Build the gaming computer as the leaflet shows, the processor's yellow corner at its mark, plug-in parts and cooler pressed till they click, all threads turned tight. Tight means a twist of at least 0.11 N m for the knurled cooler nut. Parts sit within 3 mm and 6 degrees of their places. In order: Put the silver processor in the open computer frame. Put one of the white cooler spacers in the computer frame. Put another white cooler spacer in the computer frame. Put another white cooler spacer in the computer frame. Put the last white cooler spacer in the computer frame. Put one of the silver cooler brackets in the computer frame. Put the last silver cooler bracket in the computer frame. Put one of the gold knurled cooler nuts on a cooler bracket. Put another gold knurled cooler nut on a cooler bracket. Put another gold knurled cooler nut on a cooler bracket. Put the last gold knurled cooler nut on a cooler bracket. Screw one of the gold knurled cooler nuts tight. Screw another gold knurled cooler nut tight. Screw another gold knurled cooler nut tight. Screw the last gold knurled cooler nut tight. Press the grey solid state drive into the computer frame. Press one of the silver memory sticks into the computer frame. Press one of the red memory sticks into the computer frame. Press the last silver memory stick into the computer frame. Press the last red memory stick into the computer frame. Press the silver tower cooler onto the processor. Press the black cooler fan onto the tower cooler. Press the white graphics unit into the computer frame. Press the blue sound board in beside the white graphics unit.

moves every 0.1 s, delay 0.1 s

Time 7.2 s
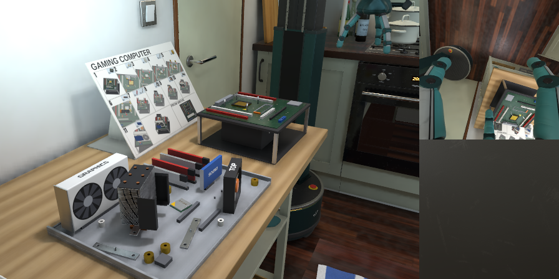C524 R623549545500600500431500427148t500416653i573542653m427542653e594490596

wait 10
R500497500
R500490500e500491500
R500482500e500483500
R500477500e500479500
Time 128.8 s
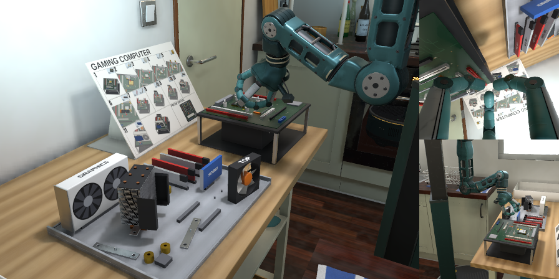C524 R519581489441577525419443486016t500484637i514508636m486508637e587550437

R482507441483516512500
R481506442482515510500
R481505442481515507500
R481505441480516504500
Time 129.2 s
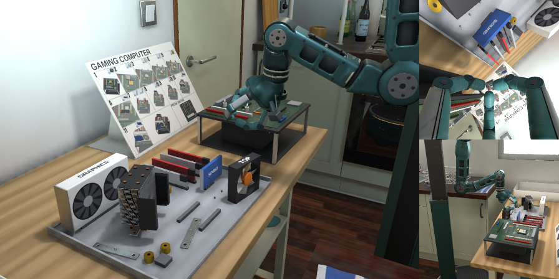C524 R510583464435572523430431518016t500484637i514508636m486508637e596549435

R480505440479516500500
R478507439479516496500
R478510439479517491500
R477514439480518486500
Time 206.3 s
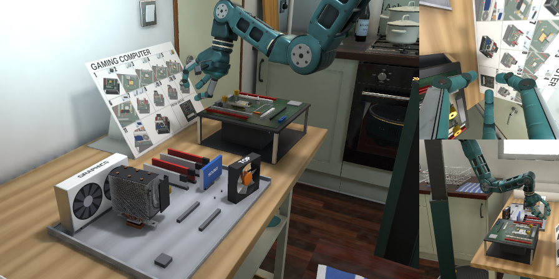C524 R486577519449575541466438571035t500468653i519511653m480511653e557541465

R495505480514482490500t500502499i494496498m507496498
R496505481514482490500t500502500i499499500m501499500
R496505481514482489500t500503500
R497505481513482489500t500504500m498501500
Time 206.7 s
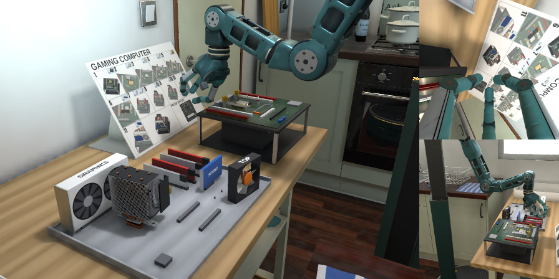C524 R484579511448574542441433545022t500477652i515509652m485509652e556543458

R496505481512482488500
R497506482512483487500
R497506482511483487500
R498506482510482487500
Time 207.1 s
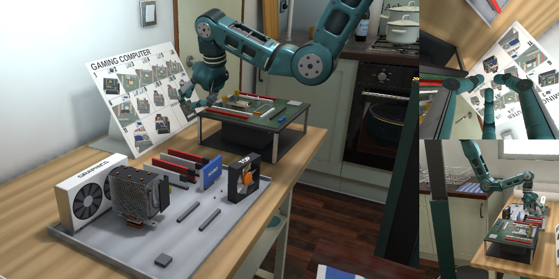C524 R483581503450575543422439514022t500481652i516509653m483510652e556543453

R498505482510482487500
R498505482510482486500
R498505482509482486500
R498505482508481486500
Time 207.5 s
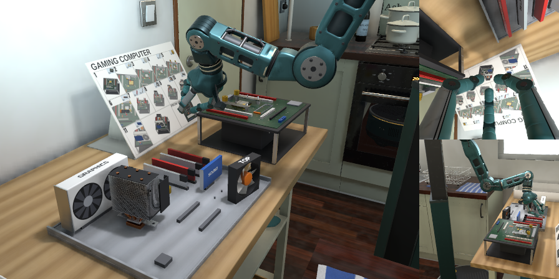C524 R482584495454579541412456485022t500481652i516510653m483510652e555544449

R498505482508481486500
R499505482507481486500
R499506482507481486500
R498506482506481486500
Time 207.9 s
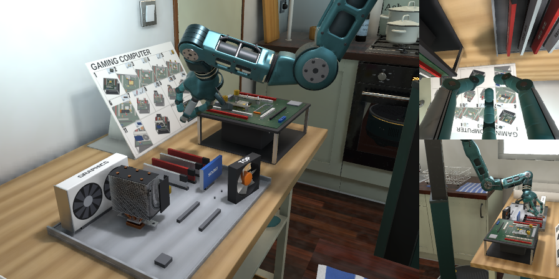C524 R482586488460583538413478456022t500481652i516510653m483510652e554544445

R498505481506480485500
R498505481505480486500
R498506481504480486500
R498506481503480486500
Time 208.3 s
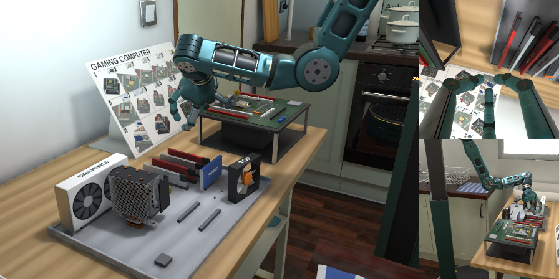C524 R481588480467588535427499432022t500481652i516510653m483510652e552543442

R498506480503479487500
R497507480503479487500
R497508480502479487500
R496507480502479488500
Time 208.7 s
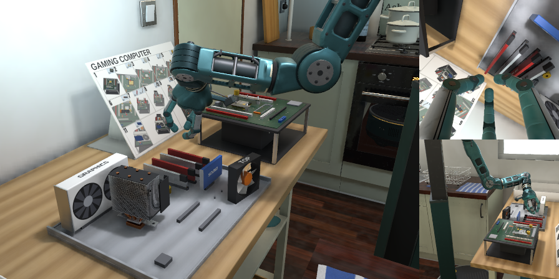C524 R480591471476592530452515414022t500481652i516510653m483510652e552543439

R495507479501479488500
R494507478500478488500
R493508477500478488500
R493509477499478489500
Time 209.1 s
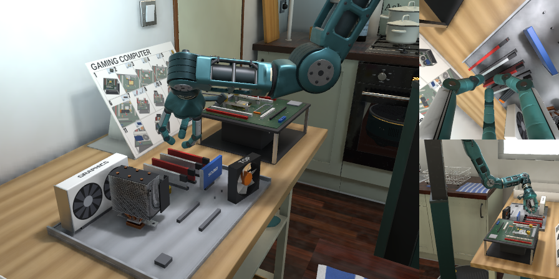C524 R478595462484596525484523404022t500481652i516510653m483510652e550542436

R493509475498479489500
R492510473497478489500
R491510471496478489500
R491512470495479488500
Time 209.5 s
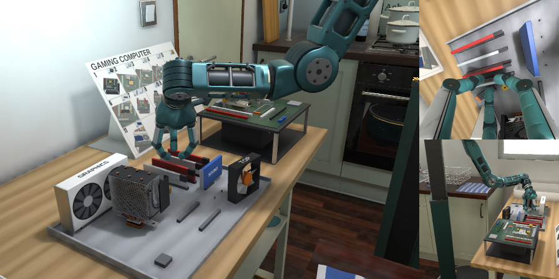C524 R475599452494598520519520404022t500481652i516510653m483510652e547541433

R492515473494482489500
R494518478494485491500
R498512487496491495500
R499504496
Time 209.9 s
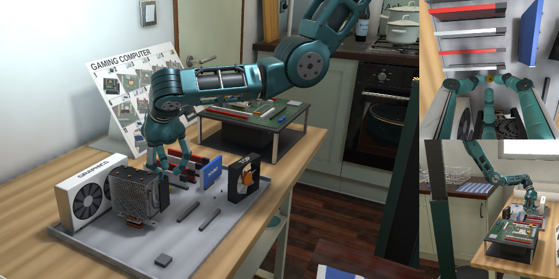C524 R472605441505599512546508412022t500481652i516510653m483510652e541537431

hold
hold
R499512501
R498523501
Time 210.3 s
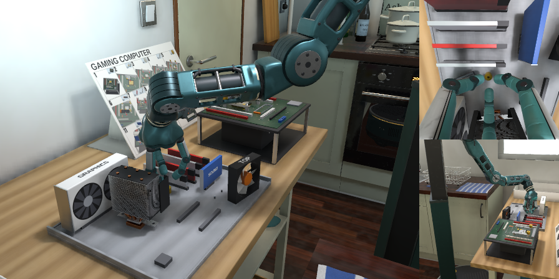C524 R472606439506599511549506413022t500481652i516510653m483510652e541537430

R498523501
R499515500
R500508500
hold
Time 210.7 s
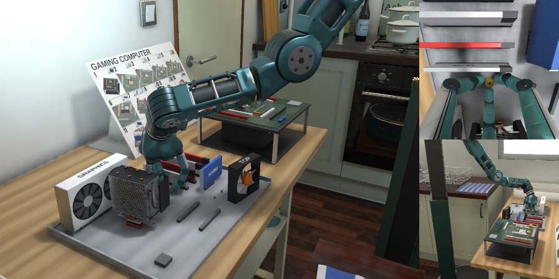C524 R472614440506599511549506413022t500481652i516510653m483510652e537535430

hold
R500501500t500503500i497498500m501499501
Rt500505500i495497500m503498501
Rt500505500
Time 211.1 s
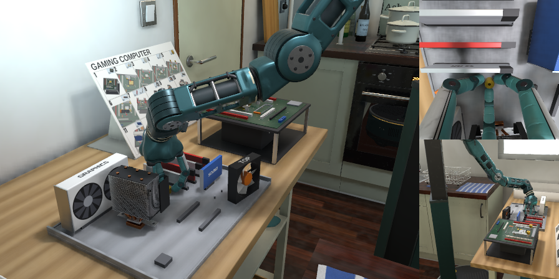C524 R472615440506599511549506413021t500481652i516509653m484509652e537535430

Rt500505500i495497499m504498500
Rt500501500i498499499m501500500
Rt500506497i491495495m507496496
Rt500512493i484491490m514492491
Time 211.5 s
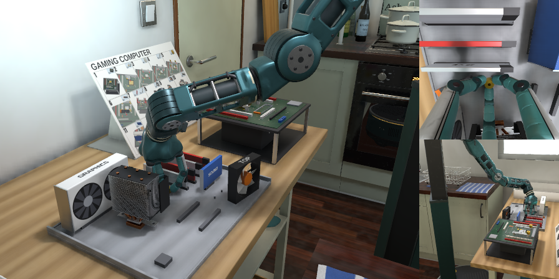C524 R471615439506599511549506413015t500485653i513508653m486508653e537535430

Rt500516491i480488487m519489488
hold
Rt500509496i486492492m512493494
hold
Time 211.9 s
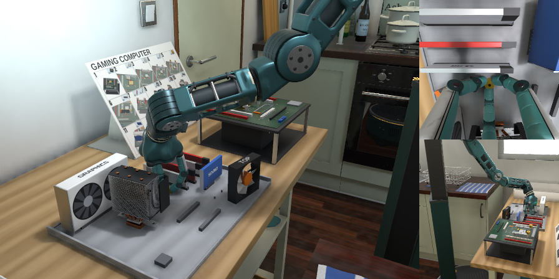C524 R472615440506599511549506413011t500487652i512507652m488507651e537535430

hold
R500498500t500510495
R500492500e500491500
R500484500e499482500
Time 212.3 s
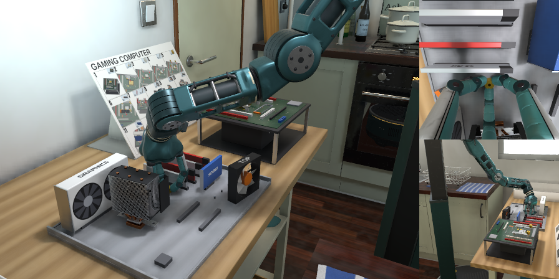C524 R472614440506599511549506413012t500486652i512507652m487507652e537535430

R500480500e498478500
R501485500e499484500
R500493500
hold
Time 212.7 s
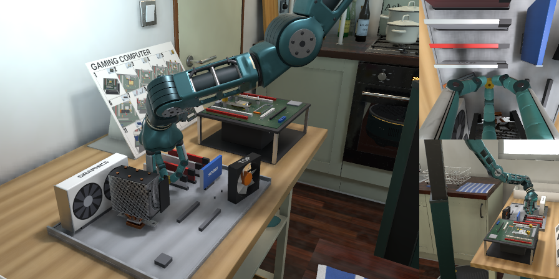C524 R472608440506599511549506413012t500486652i512507652m487507652e537527430

hold
R501485502
R504471505
R513463517i485491491m514493492
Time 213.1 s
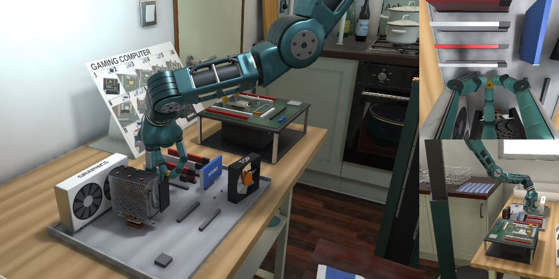C524 R472604440506599511549507413012t500486652i512507652m487507652e538528430

R523463531500501499500t500512494i483490490m515492491
R531471543t500513493i481489489m517491490
R535481549t500514492i480489488m518490489
R537488552
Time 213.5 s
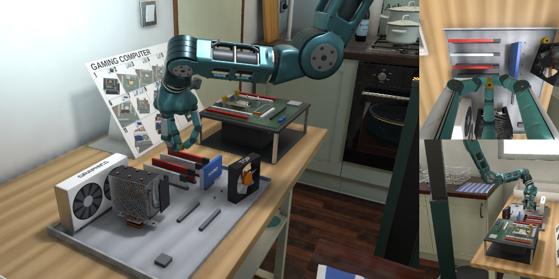C524 R482590454506599510548506412012t500486652i512507653m487507652e550535436

R537489552500501500500m518490489
R537488551
R537488551
R537488551
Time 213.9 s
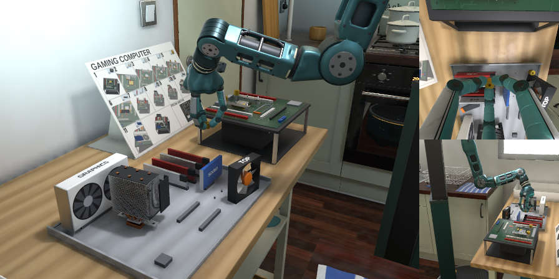C524 R497585475506599510547506412011t500487652i512507653m488507652e565540442

R536489551t500512494i482490489m516492491
R536488552501501499500t500509496i486492492m513494493
R536488552t500510495i485492491m514493492
R536488551t500509496i486492492m513494494
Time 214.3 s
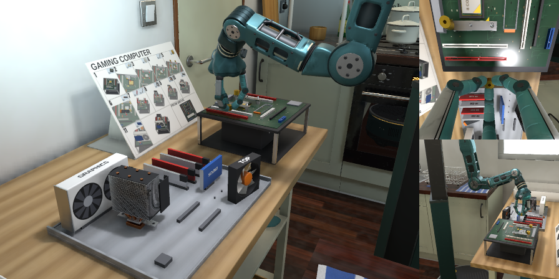C524 R513581496507599510547506412012t500486652i512507653m487507652e573541445

R535490548m513494493
R526501536t500510495i485492491m514493493
R516512522i485492491m514493492
R507512509t500512494i483491490m516492491
